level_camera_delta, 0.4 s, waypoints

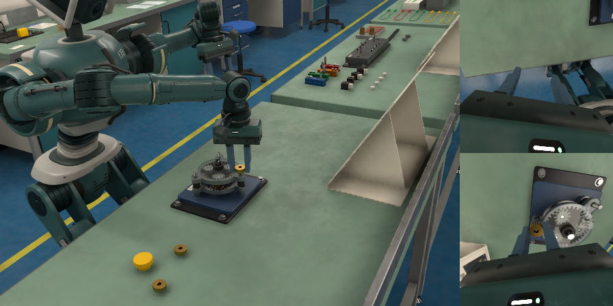R -11 571 1011, 1 100 -1, -98 1 18, 27. L -57 483 1426, 12 98 -17, -79 -1 -61, 61. Base. Camera 669, -3 46 89, 100 6 0

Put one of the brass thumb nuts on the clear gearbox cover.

R499500500501570499495 L500500500500501499500 B500500500
